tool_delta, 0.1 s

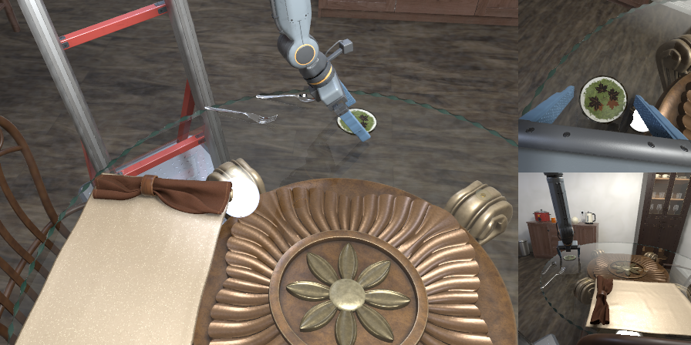R 216 826 965, 56 82 7, 13 0 -99, 128. Camera 1603, -3 73 69, 100 4 0

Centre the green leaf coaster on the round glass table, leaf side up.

R500500500500500500468
